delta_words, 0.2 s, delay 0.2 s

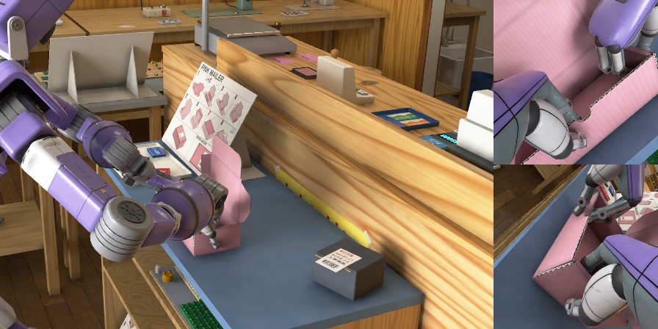R -57 843 1577, 32 93 16, -38 -2 92, 5, tips 14 39 123, 22 58 124, 6 58 124, -10 43 55. L -156 827 1674, 14 99 4, -96 14 -25, 0, tips 15 -39 124, 21 -51 126, 4 -49 124, -12 -47 122. Base. Camera 1670, 1 37 93, 100 -3 0

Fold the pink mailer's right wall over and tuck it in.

R down 17 near 2 tipnear 1 tipleft 1 close 5t502505498i500500500m500496499r500500501 L right 1 down 1 tipaway 0t501466482i497527484m501507496r501505498 B500500500
